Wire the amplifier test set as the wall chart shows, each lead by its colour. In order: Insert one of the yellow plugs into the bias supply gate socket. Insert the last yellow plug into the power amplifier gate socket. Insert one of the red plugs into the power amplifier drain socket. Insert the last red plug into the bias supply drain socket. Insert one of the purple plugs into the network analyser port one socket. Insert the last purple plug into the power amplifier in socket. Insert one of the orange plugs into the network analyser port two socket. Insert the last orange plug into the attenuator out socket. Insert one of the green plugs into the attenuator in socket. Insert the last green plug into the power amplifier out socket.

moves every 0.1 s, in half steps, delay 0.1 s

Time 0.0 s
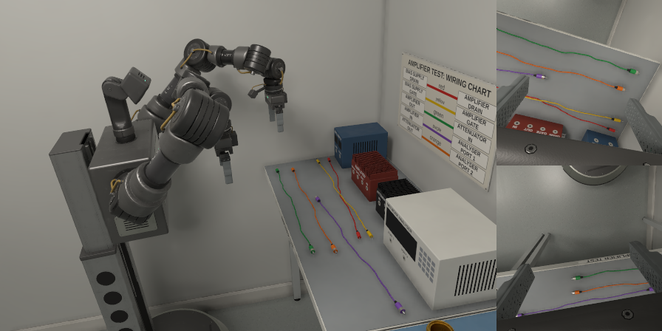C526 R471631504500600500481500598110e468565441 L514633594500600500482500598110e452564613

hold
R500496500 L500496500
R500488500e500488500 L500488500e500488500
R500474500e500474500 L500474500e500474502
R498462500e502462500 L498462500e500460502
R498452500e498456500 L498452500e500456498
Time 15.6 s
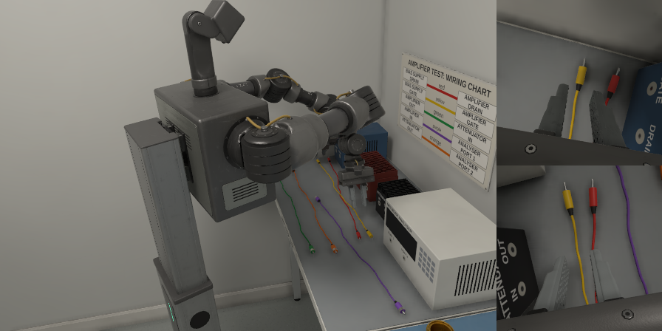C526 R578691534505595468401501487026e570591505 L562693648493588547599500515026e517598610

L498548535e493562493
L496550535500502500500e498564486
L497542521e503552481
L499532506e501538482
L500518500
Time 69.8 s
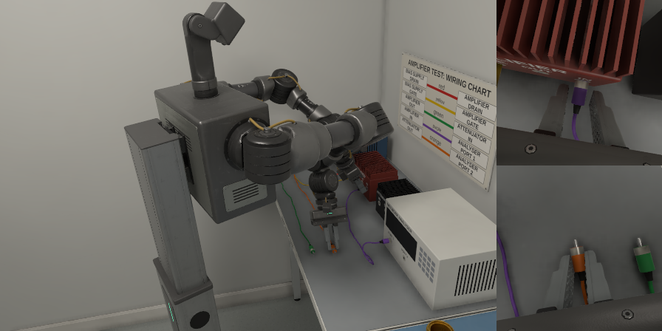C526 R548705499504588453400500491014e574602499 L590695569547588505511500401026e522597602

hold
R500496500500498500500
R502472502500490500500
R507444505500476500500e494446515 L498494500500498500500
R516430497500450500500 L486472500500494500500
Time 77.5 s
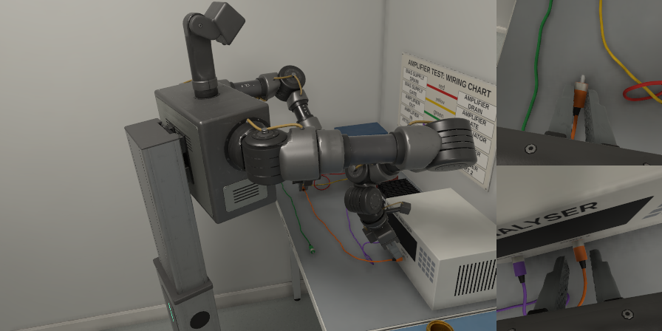C526 R586687469546589504505501400026e597589441 L536697586495588547599500512014e528591591

R503400506498576498500 L564456422500574500500
R503410506498576500500 L579476403500580500500
R501422504498570502500 L585490394500582500500
R497442505498554500500 L585496392500582500500e510510464
R493460505498540500500 L583500394500582498500e505520483
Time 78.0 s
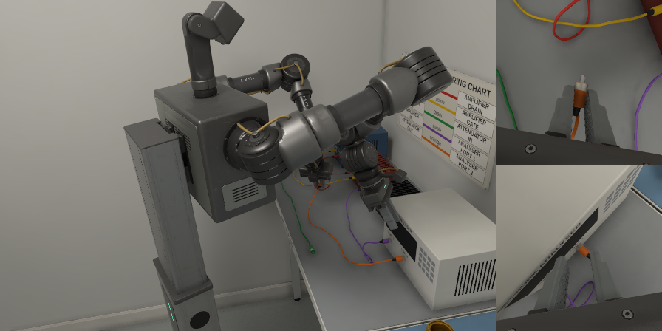C526 R586663470540588476448500414026e589558460 L552687565523588541587500450014e532580577

R493478507500522500500 L584502396498582498500e502534502
R497490505500508500500 L584502398498580498500e500542514
R500500500 L582506401500574498500e498546511
L580514409500564498500e500546502
L573528431500546500500e502546487
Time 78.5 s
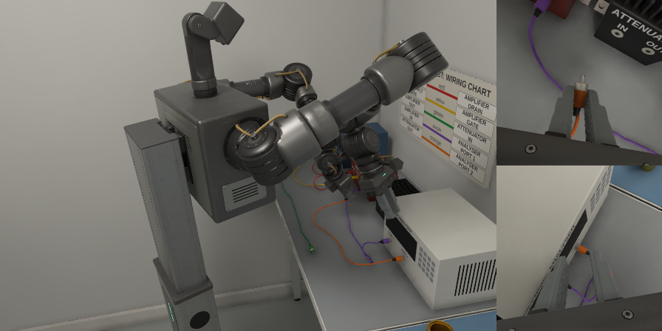C526 R584658471535588469433500426026e587553461 L573687539544588516534501406014e533588575

L564540457498524500500e501554482
L553536479498510498500e498552488
L540526495e497540494
L525512504
hold
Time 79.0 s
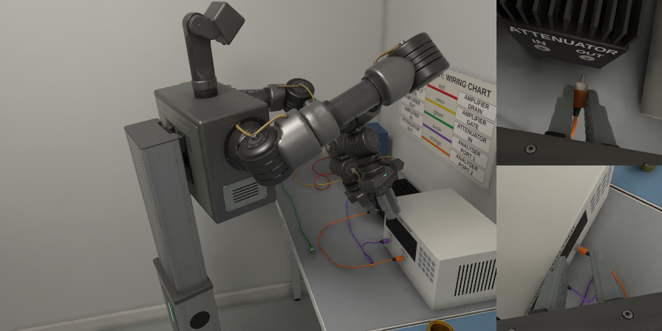C526 R585658471535588469433500426026e587553461 L589695528547588506511500401014e533600571

hold
hold
hold
hold
L504502501
L508502501500498500500
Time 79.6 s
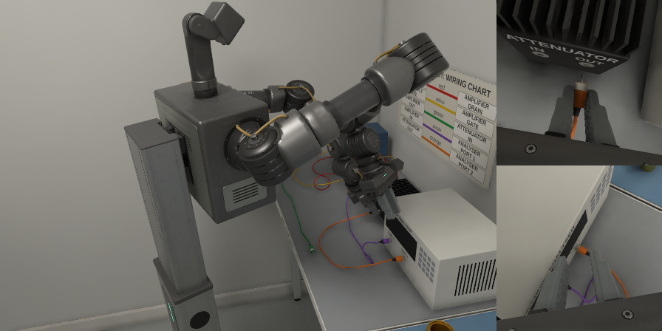C526 R585658471535588469433500426026e587553461 L590695528547588506512500401014e533601571

L510500500
L511498502
L511500502
L511500502
L510500500
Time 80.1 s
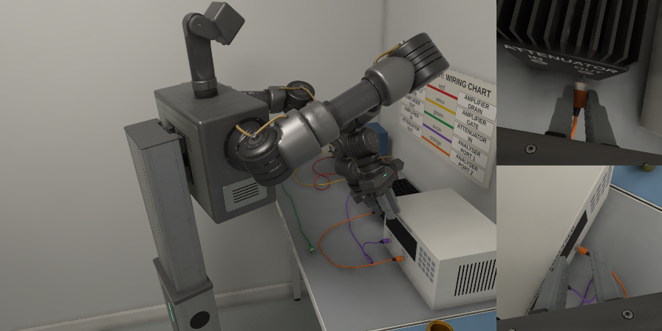C526 R585658471535588469433500426026e587553461 L593695529547588506513500401014e533601570

L510498500
L513498504
L515500506
L517500505
L521500506
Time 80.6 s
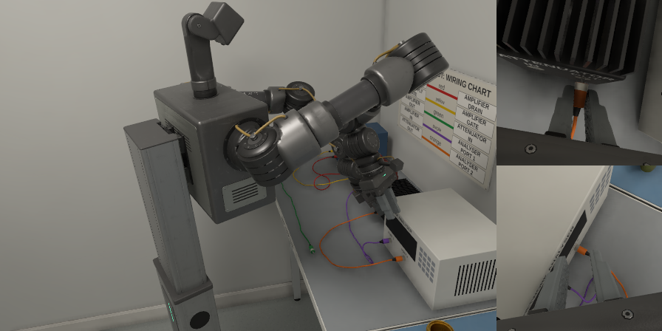C526 R584658471535588469433500426026e587553461 L594695528546589505512500401014e533602569

L523500506
L528500507
L528500507
L528500507
L534500508
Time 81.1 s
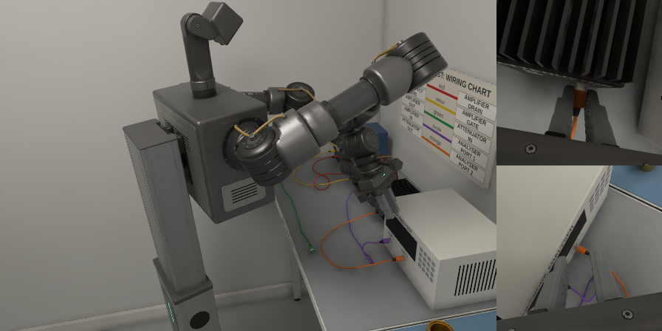C526 R584658471535588469433500426026e587553461 L596695528545589506512500401014e534602567

L506504501500500500500
L507502503499498496500
hold
L506502501500500498500
hold
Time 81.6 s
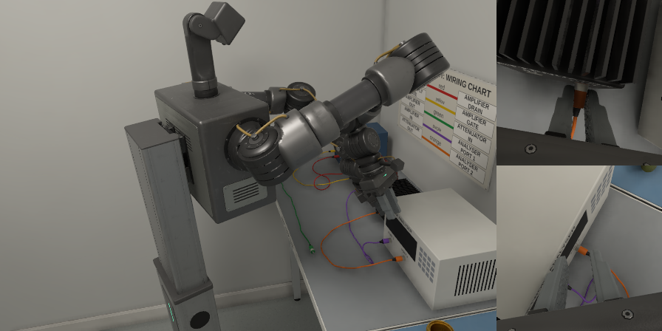C526 R585658471535588469433500426026e587553461 L596695528545589505512500401014e534602568

hold
L507500503
L502498502501500496500
L496498503
L496498501
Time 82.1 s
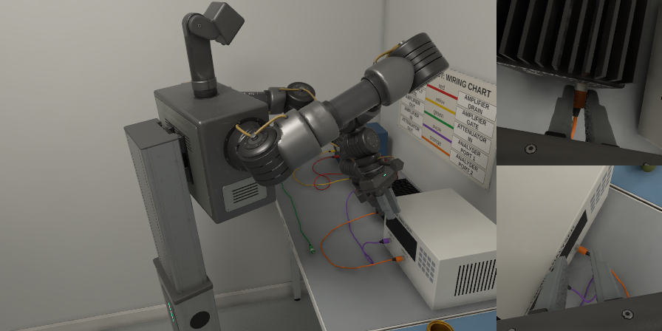C526 R585658471535588469433500426026e587553461 L596695528545589506512500401014e534602568

hold
L496498501
hold
hold
L498498500
hold
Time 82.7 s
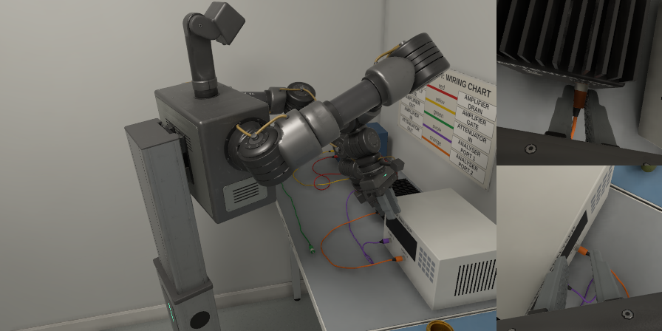C526 R585658471535588469433500426026e587553461 L596696528547588506512500401014e534602569

hold
hold
L500500500
hold
hold
hold
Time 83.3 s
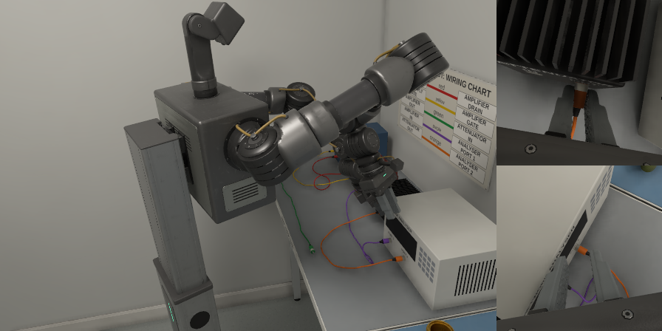C526 R585658471535588469433500426026e587553461 L596696528547588506512500401014e533602568

L498500500500500500512
hold
hold
hold
L498494500
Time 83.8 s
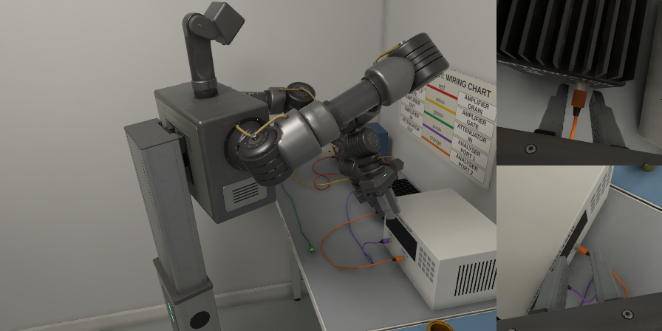C526 R585658471535588469433500426026e587553461 L595696529547588506512500401026e534602568

L486472502500498500500
L473454507500494500500
L463454521500490498500
L458470538500482498500
L446486564500470498500
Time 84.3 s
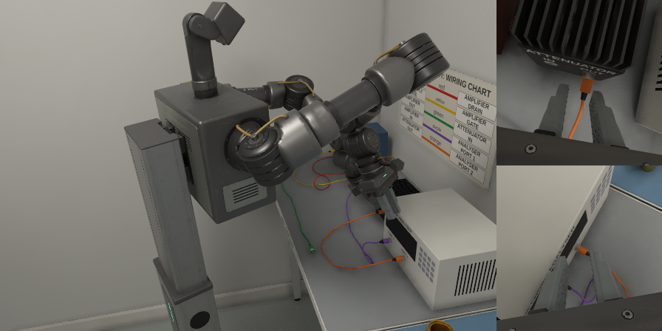C526 R585658471535588469433500426026e587553461 L590688531547588508517500402026e533597573

L436496586502460498500
L426502602502456498500e483500554
L423502607502454498500e485482545
L420502611504452497500e491462532
R494502503500502500500 L420500611504452497500e493456528
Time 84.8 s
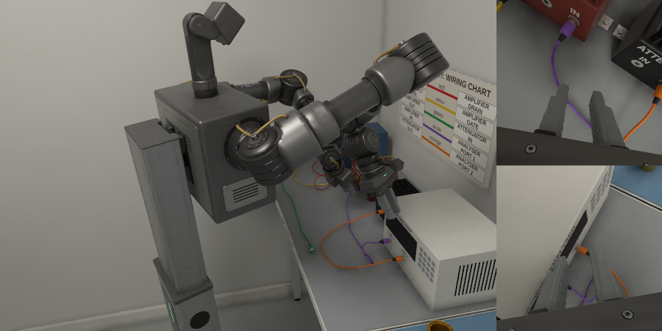C526 R585658471535588469433500426026e587553461 L573687554544587525551499414026e530595586

R478514514500508500500 L420500611504452497500e494454521
R456526530500518500500e480510572 L420500613504450499500e489466528
R431540548500528500500e466518607 L420502613504452499500e487474531
R415546561500534500500e461536616 L418502614504452499500e481476532
R404552567500536500500 L418500612504452499500e479480540
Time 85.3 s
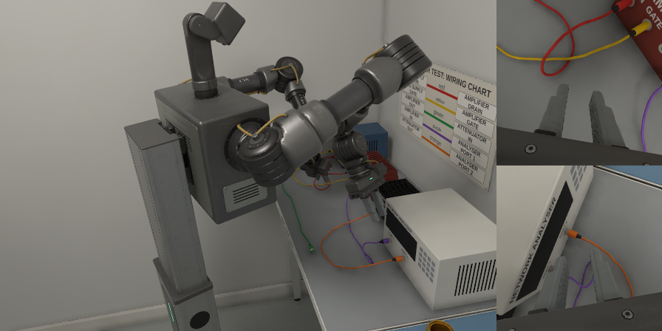C526 R574664478530588464423500436026e583555474 L552687582531585543581499442026e527585594

R400554566500538500500 L417500610504450499500
R401554564500538500500 L419500607506452499500
R404554565500538500500 L419500609506452501500
R404556567500538502500 L419500609504452501500
R404558567500538502500 L421500607504452499500e448496566
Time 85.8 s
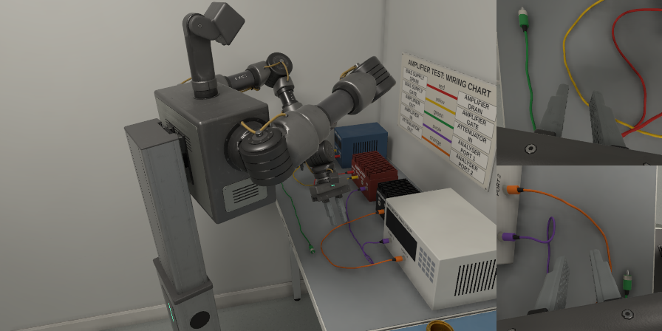C526 R549678495517588456406500465026e573571499 L531687610511583555598500481026e518583608

R413556560500534500500e463578547 L426502598504456499500e448494562
R427550549502528500500e468568536 L437504582504462501500e452502551
R449546533502520500500e476552524 L453514559502472502500e468512536
R473536519502512500500 L472520535502482502500
R491520506 L488514514
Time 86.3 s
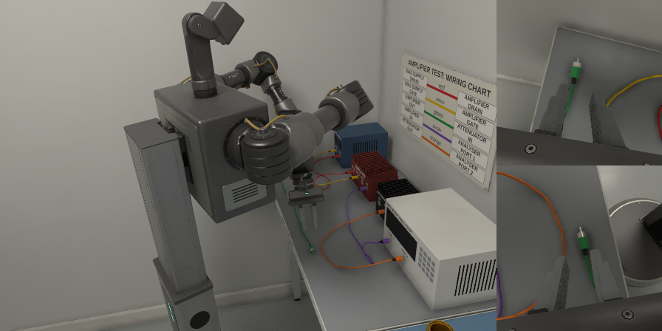C526 R531691508505588453401500489026e564589511 L515689632492581558599500514026e506584623

R498508500
L500500498
hold
R500498500
R501508492
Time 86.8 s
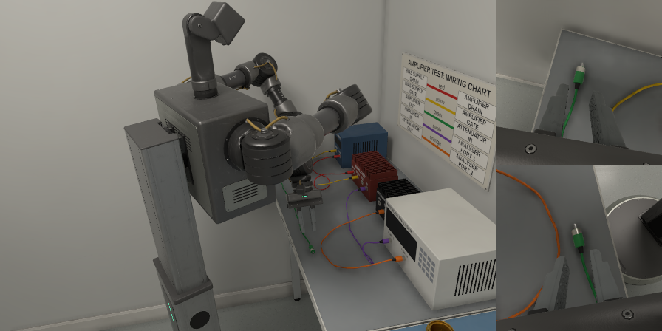C526 R530693508505588453400500491026e563591512 L514690633490581558599500516026e505585623

R502524477
R504542465
R503550459500500502500
R502546467
R499536484
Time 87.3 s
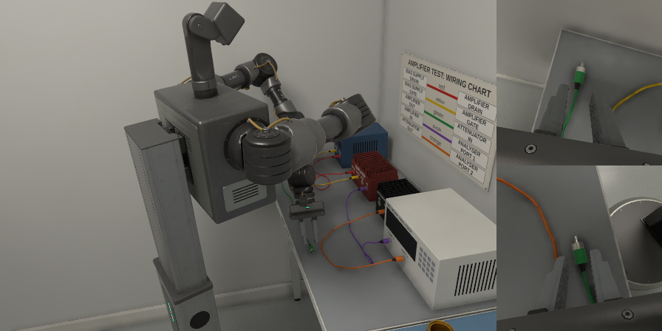C526 R531701501504588453400500491026e565598509 L515690633490581558599500516026e505585623

R499522496e501530494
R500510502500500500474e505524491
R500502500e507514491
Re503506495
hold
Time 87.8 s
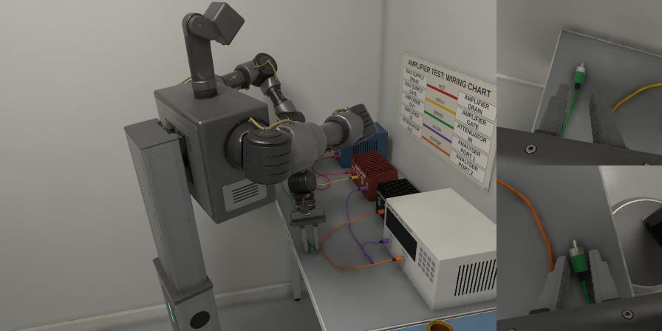C526 R531705500504588453400499491017e566604507 L514690633491581558599500516026e505585623

R498500500
R501482506500496500500
R504456513500492500500
R519430525500472500500
R538416534500446500500
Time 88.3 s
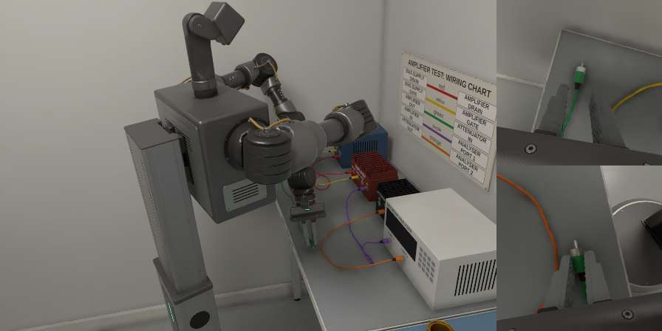C526 R532700502506588454401499486013e566601507 L515690633490581558599500516026e505585623

R558426545500426500500
R579452555500416498500
R594478565500412498500e475442519
R601492570502410500500
R604498571502410500500e512474488
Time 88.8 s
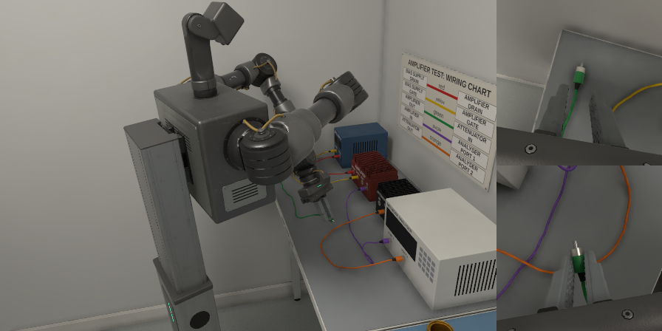C526 R550687515534588468432499427014e560583513 L514690633491581558599500516026e505585623

R606500573502410500500e535492470
R604506573502414500500e558510449
R604510573502416500500e570524435
R592524565502436500500e562540439
R578538552502462500500e546558451 Le502500500
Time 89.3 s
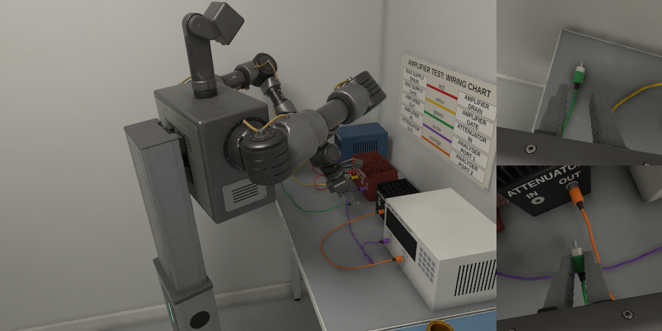C526 R576688534546589500501499400013e570582505 L515690633491581558599500516026e505585623

R561542536502482500500e529558467 Le500498500
R544530521e516544477
R528518509e511528484
Re507512491
hold
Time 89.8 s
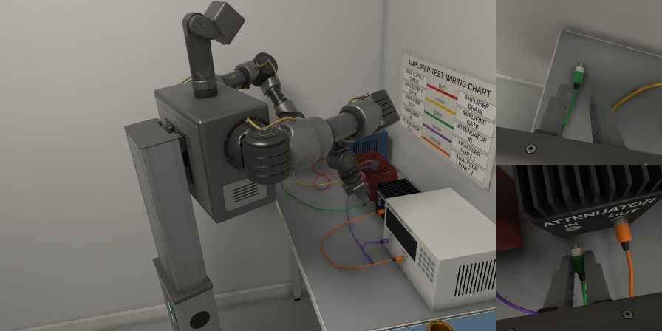C526 R589695541546588506513500401013e577592497 L515690633491581558599500516026e505585623

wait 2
R500500500
R504500499
R510500498
R512500498
R512500500
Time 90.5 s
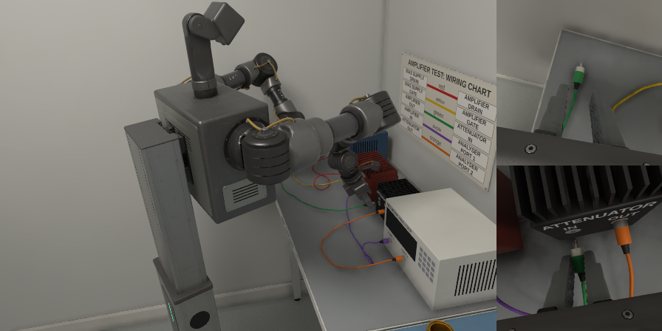C526 R589695541546589506513500401013e577593496 L515690633491581558599500516026e505585623

R510500500
R510500500
R513500502
R513500502
R514500500500502498500
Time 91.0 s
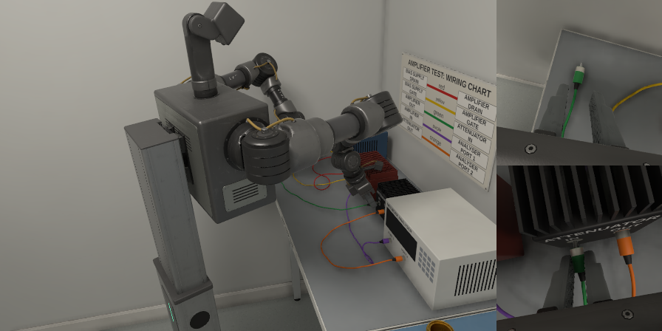C526 R592695541546589506513500401014e578593495 L514690633491581558599500516026e505585623

R516500499
R518500501 L502500500
R522500500
R525500502
R527500502e508508488
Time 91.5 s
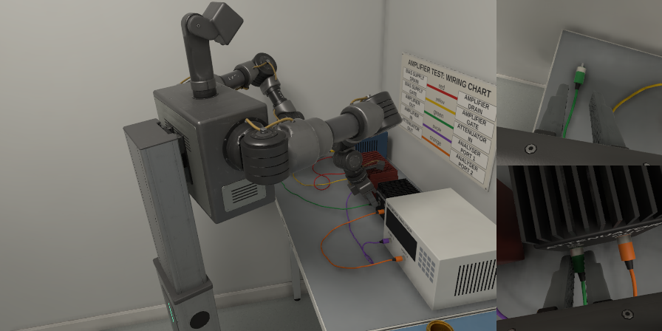C526 R594695542546589505512500401013e578593495 L514690632491581558599500516026e505585623

R527498502e511512484
R533498500e508514486
R537498502
R504504501500500500500
hold
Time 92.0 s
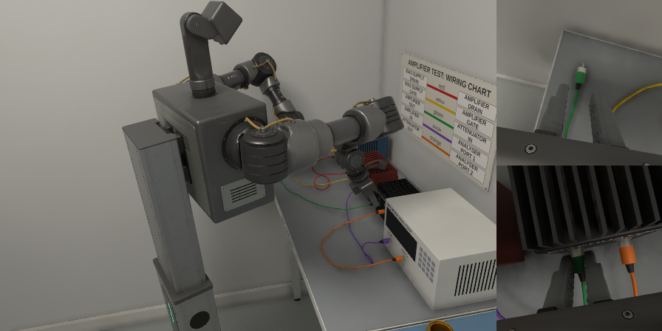C526 R594695542544590505512499401014e580596493 L514690632491581558599500516026e505585623

hold
hold
hold
hold
hold
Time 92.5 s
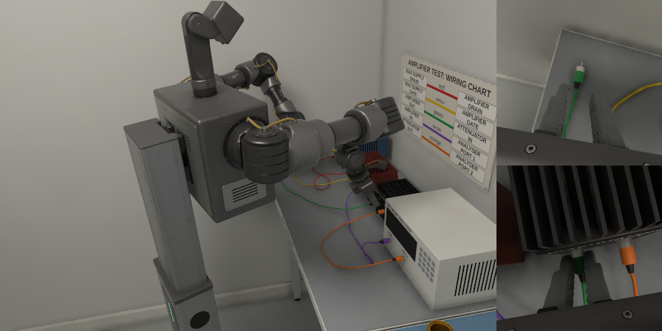C526 R594695542544590505512500401013e580596493 L514690632491581558599500516026e506585623

R500504500
R496504499
hold
hold
hold
